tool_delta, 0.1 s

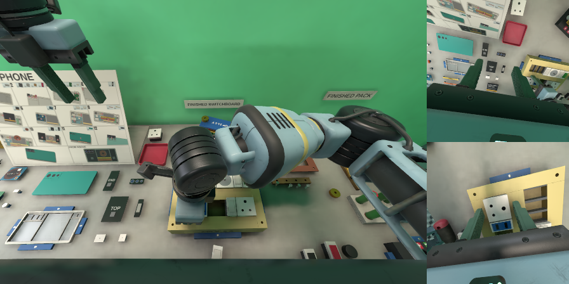R -60 383 117, -17 98 0, -2 0 100, 55. L -266 178 271, -1 100 0, 100 1 0, 56. Base. Head 0 50. Camera 449, 0 77 64, 100 0 0

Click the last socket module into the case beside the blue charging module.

R500500495 L505502502500500496500 E500500
